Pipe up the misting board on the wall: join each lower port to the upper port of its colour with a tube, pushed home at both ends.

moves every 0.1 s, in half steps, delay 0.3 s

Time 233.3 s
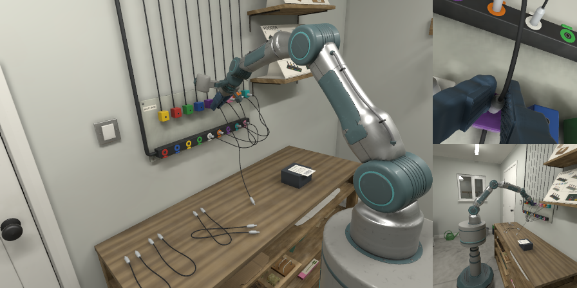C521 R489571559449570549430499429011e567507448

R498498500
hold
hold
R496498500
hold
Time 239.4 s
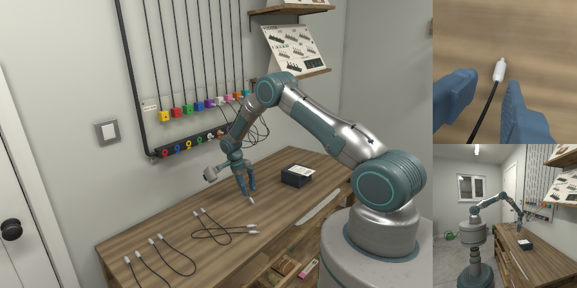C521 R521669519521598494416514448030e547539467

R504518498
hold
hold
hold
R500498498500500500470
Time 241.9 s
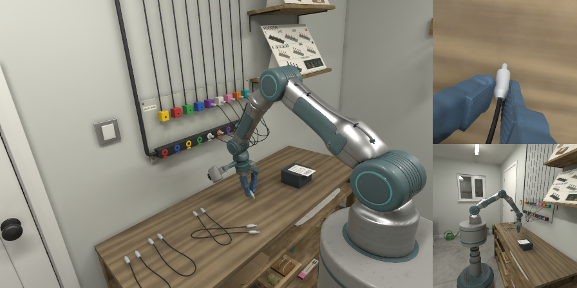C521 R525667518511599504416512447012e552529464

R535446489528496523500
R531450491528496523500
R528452495528496523500
R526452501531496525500
R523452506531496525500
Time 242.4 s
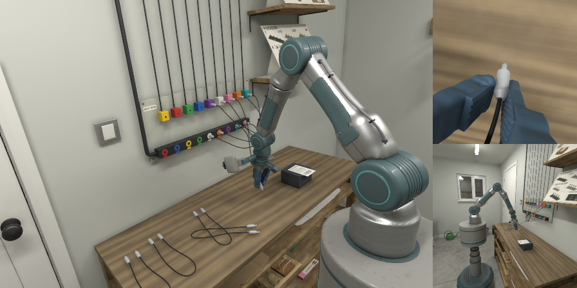C521 R535654516488595529416506446012e566511453

R519454510531496525500
R513458513531496525500
R509460515531494525500
R506460522531494525500
R502460526531496525500
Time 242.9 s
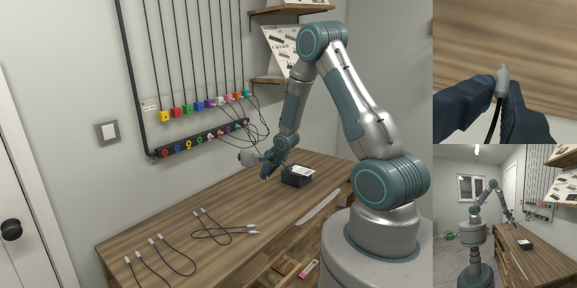C521 R540643518467579551417502444012e576504449

R495464531531496525500
R489466535531496525500
R486468542531496525500
R480470544531496525500
R475474549531496527500
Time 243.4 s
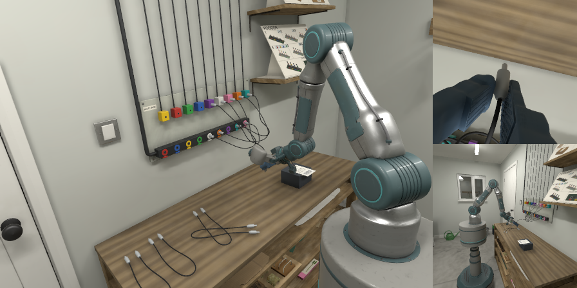C521 R540634525449554567420499440012e580508455

R471478553531494527500
R469478555531494525500
R467476555531496525500
R467476551531496525500
R469476549531496527500
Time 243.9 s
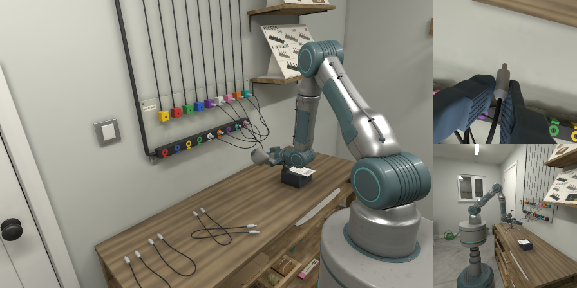C521 R533628539437523574423497436012e580521469

R472474547531496527500
R472474543531496525500
R472470541531496525500
R472466541531496525500
R468458545531496527500
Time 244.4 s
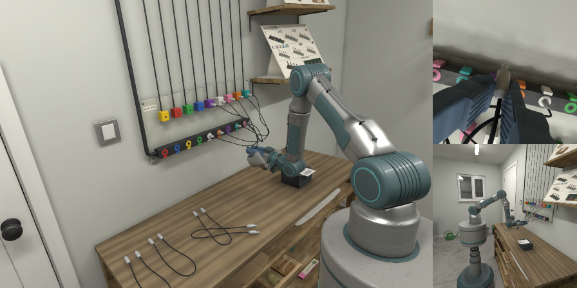C521 R525622552433488573426497432012e576538480

R466450547531496525500
R466442543531496525500
R469440535529496525500
R478450522522496520500
R485462511515498515500
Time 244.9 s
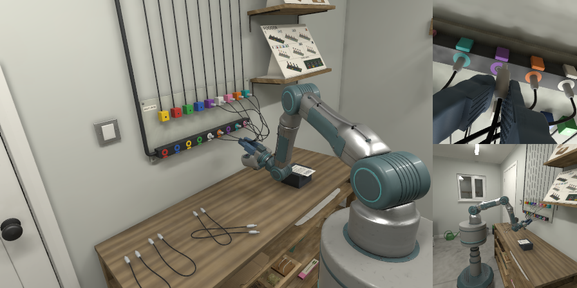C521 R517612564437455563430499429012e570555485

R494478503509500507500
R498490498
R500496498
R500496498
hold
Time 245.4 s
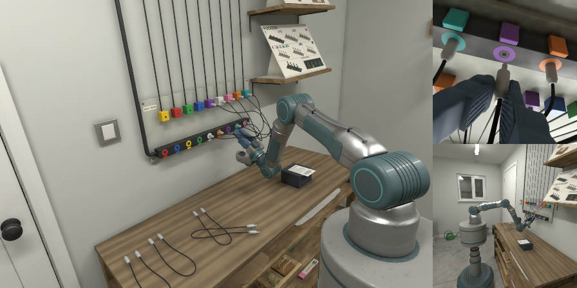C521 R513604568442441555431500428012e567561486

hold
R494488505502498502500
R489480511
R483478516
R482484518500498500500
R480490518
R481496516
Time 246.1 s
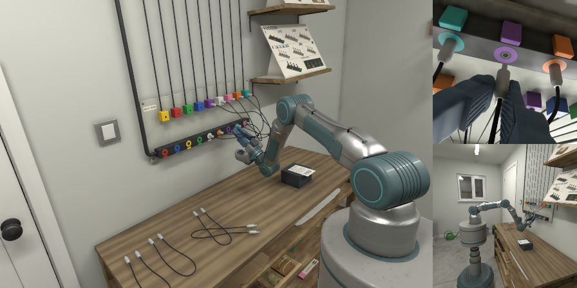C521 R511602571442440554432500427012e566561486

R485498511
R489496507
R491496507
hold
hold
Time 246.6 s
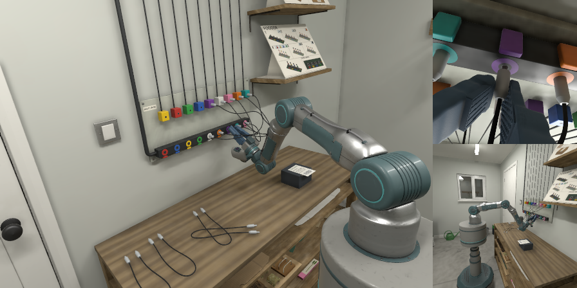C521 R508601574441439554432500426012e565564486

R490496505500502500500
R489494509500504500500
R483492514
R476488520
R472486525
R468484527
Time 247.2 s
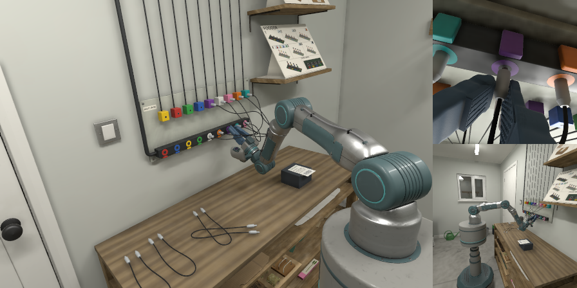C521 R508601575442439555431500428011e564565486

R472484525
hold
R487492509
R498498498
R500500496
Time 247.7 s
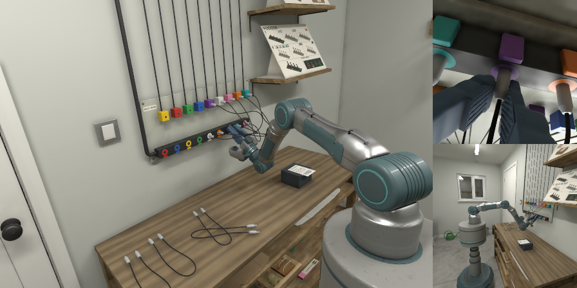C521 R507601576442440556431500428011e564565486

hold
R498498496
hold
R498498496500498500514
hold
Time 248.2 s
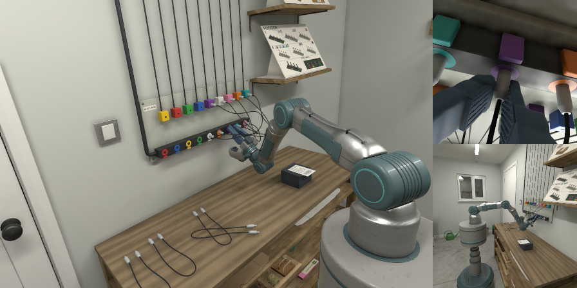C521 R507601576443439555431500428011e564565486

hold
hold
R503498494
R505500489
R509508485500500498500
R518526474495500494500
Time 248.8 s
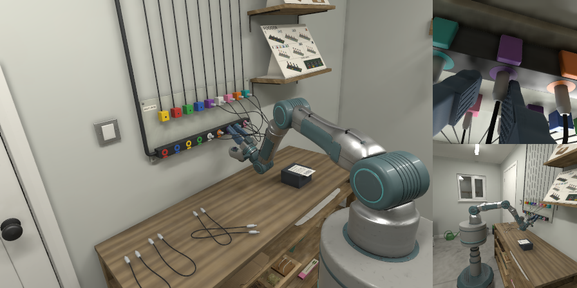C521 R506601576442439555431500428026e564565486

R527544463491500491491
R534558453487500489500
R533564443481500486500
R523564429474500482500
R512556416468500481500
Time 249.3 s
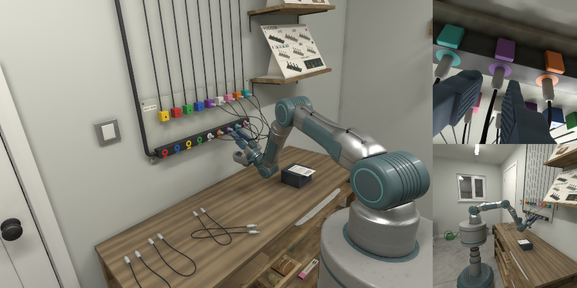C521 R512610569439446558431500428017e567562486

R505552409466500481500
R501552407466500479500
R498550412464498479500
R492546418464498479500
R478542422464498481500
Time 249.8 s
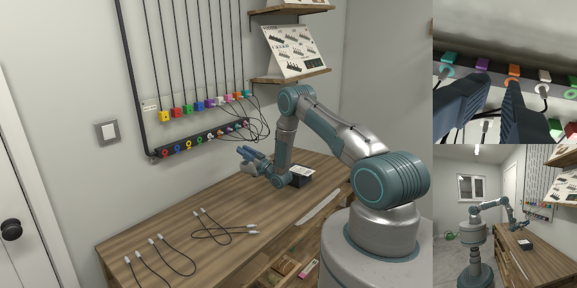C521 R516625549433474570430492429017e567550482

R465540425464500481500
R441536431466500479500
R422532439466500479500
R408532443468500483500
R408536445472500485500
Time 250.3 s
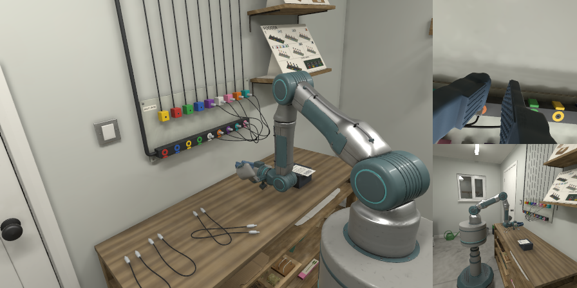C521 R509637530431508572428482433017e559537473

R419536452470498483500
R432534456466498481500
R438532458464500481500
R437538454464500481500
R431542450464500479500
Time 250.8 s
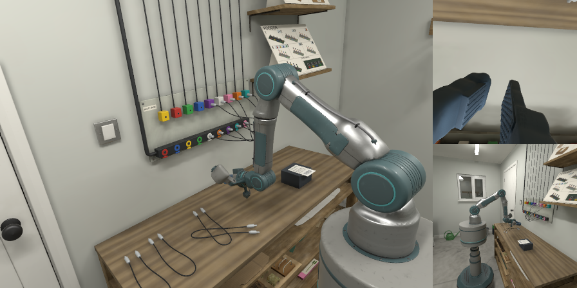C521 R487646517435538566424476439017e544529458

R429546447464498479500
R426546443464498479500
R428546445466500481500
R441536453472500485500
R461526466479498490500
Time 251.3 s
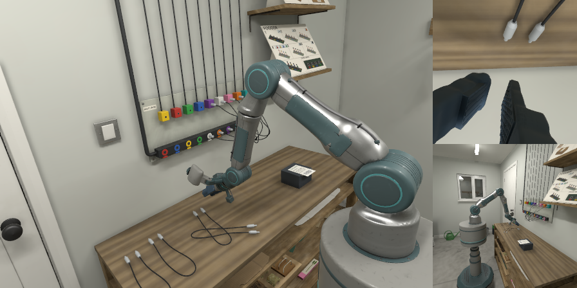C521 R470658505444567549420472448017e535528447

R482510484487498495500
hold
hold
R502498498
R500500498502500500500
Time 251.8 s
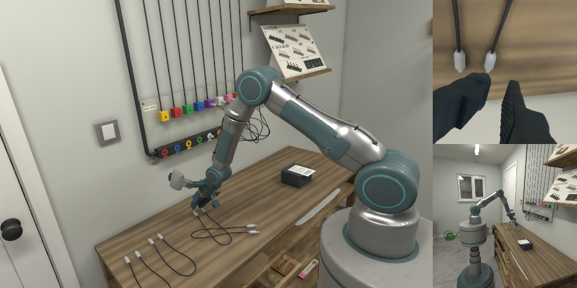C521 R460664498451578538417471452017e530531444

R498508502506502503500
R497518510513504507500
R498530516519506510500
R496536520523508512500
R498536518521508510500
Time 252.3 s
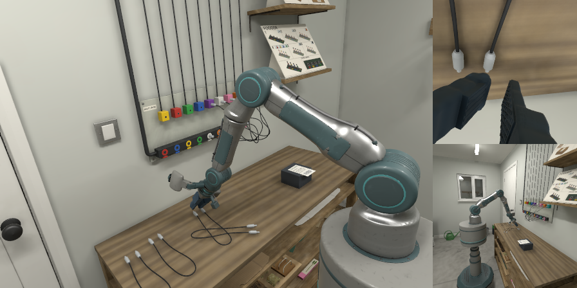C521 R460666498449575542417471452017e528533445

R497532512517506508500
R499524506
R500520504
R500512504
R500508502
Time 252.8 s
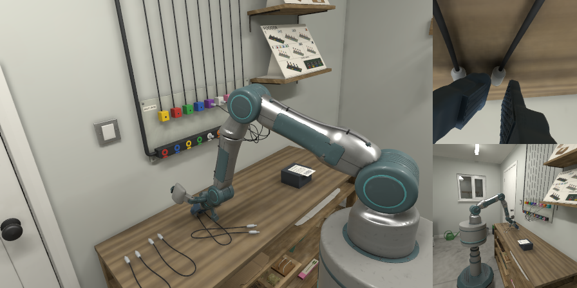C521 R458675502447564555417472452017e522545447

hold
R500508500500500500484
hold
hold
hold
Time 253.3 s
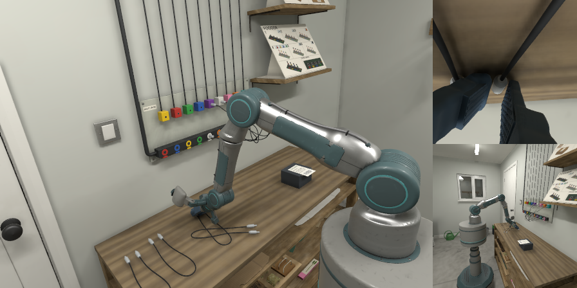C521 R458676503447564556417473452016e521547447

hold
hold
R502502500
R502496500
R502488500
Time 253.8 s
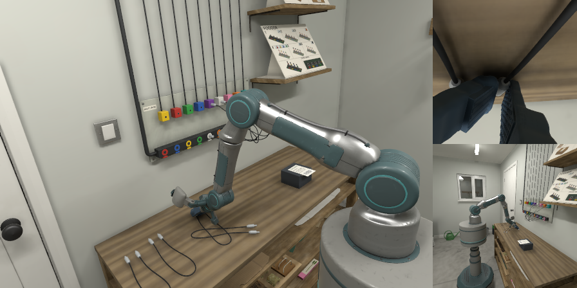C521 R458677503447564555417472452009e521547447

R504474498
R506462495
R505450491
R507446489
R507448489
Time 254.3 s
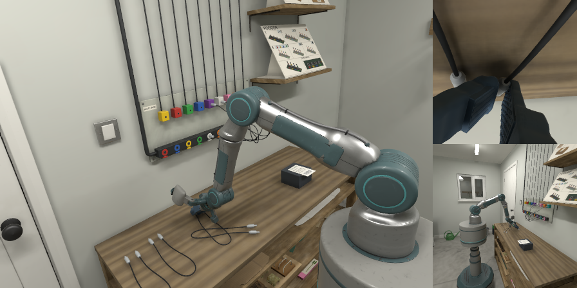C521 R458673503447564555417472452008e523543446

R505458493
R504474496
hold
hold
hold
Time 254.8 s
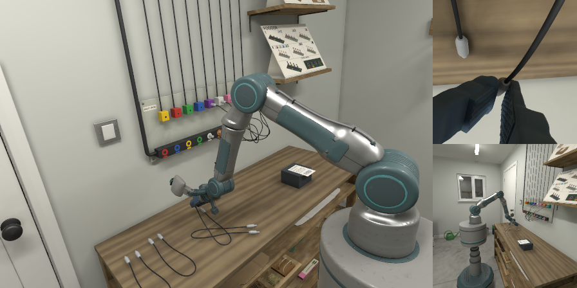C521 R459663501447564555417472452008e526534443

hold
hold
R502496502
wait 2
R504498500
hold
R504496498
R509482487496496498500
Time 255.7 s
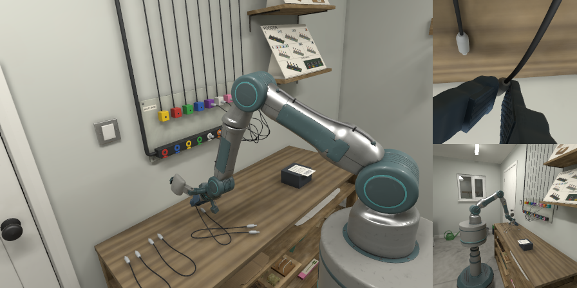C521 R460662501447564555417472452008e526534443

R515464472494494497500
R524444459489492493500
R527430451489490491500
R529422451489490491500
R528420453491490493500
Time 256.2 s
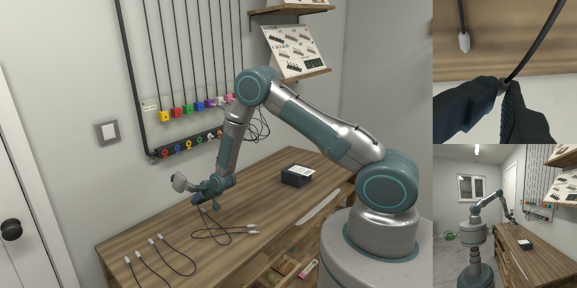C521 R462657496446567551418472450008e530527440

R524416457491490493500
R522414462493490495500
R519414468495490494500
R515416472498492496500
R510418479500492496500
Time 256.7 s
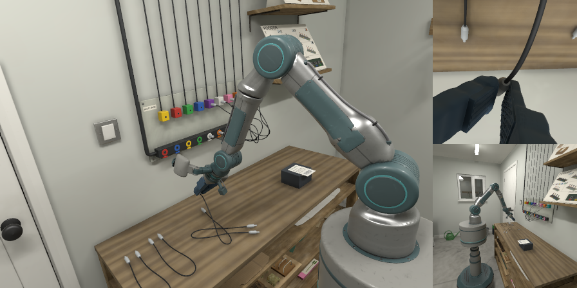C521 R469636485447574541421474445008e545507430

R508420481502492496500
R507420485502492498500
R505418487502494498500
R503418492504494498500
R501418494504494500500
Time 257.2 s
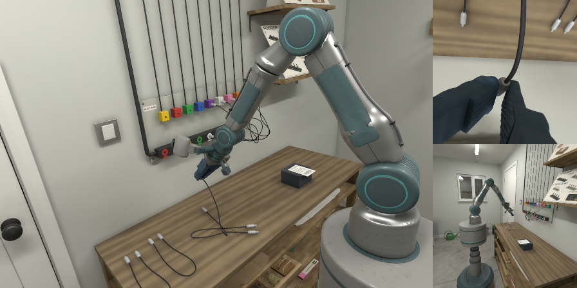C521 R471616480447576537424476439008e559496419

R499420494506496499500
R500418496506496499500
R500418498506496497500
R500418498508496497500
R500418498508498499500
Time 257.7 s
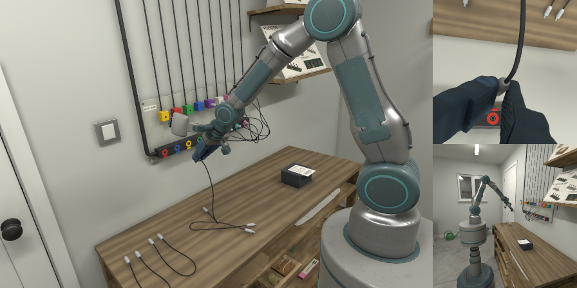C521 R472596478446575538427480435008e570490411

R500418498508498499500
R500418498508498499500
R500424498508498499500
R500450498
hold
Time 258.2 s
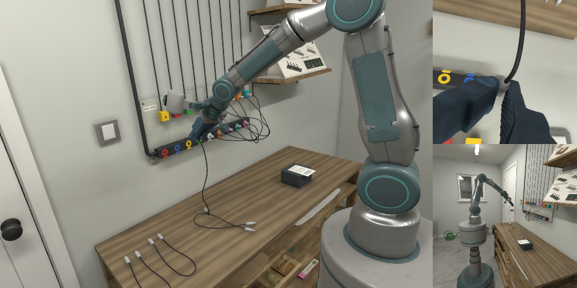C521 R471575478446573541428486432008e578487405

hold
hold
hold
hold
hold
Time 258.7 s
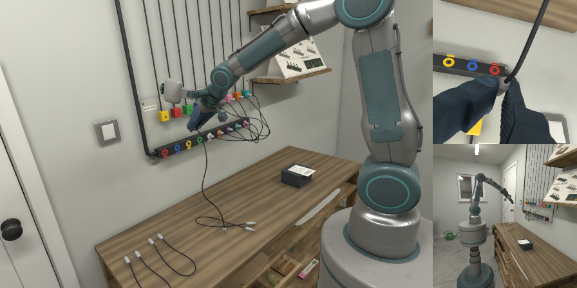C521 R471569478446573543428487431008e580486403

hold
hold
hold
hold
hold
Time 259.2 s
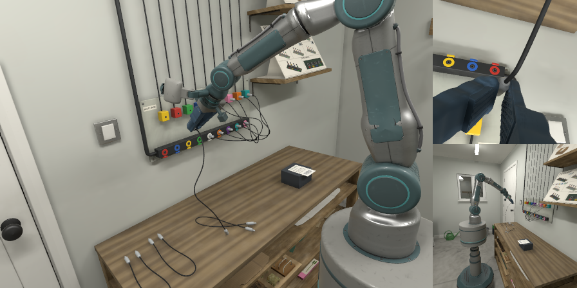C521 R471569478446573543428487431008e580486403

hold
R506478501
R508458503
R513434505
R513420509
